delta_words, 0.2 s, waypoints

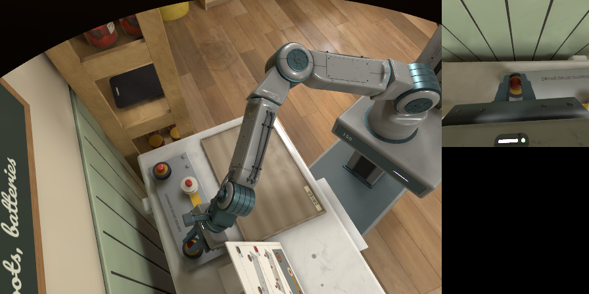R -147 832 182, -59 76 -28, -44 0 90, 20. Base. Camera 919, -7 86 50, 100 8 0

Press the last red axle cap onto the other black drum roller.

R down 3 tipaway 0 close 20 B500500500
